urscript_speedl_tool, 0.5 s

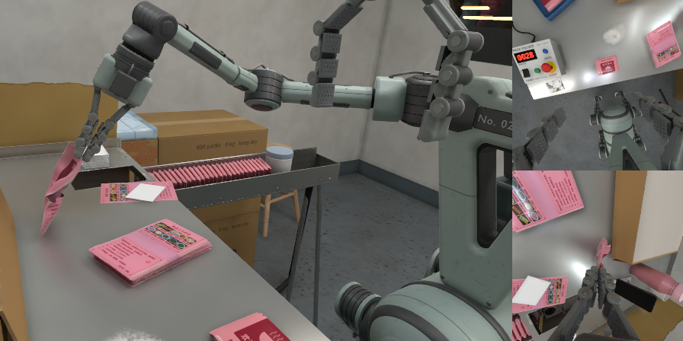R -273 231 673, -44 89 -14, -85 -47 -26, 2. L 110 75 366, 0 100 0, -56 0 83, 116. Camera 1121, 3 34 94, 100 -9 0

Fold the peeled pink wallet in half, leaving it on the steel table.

speedl(in_tool([-0.022, -0.018, -0.080, 0.53, 0.04, -0.14]), a=5) # right
rq_move(254) # right
speedl(in_tool([0.000, 0.000, 0.000, 0.00, 0.00, 0.00]), a=5) # left
rq_move(0) # left
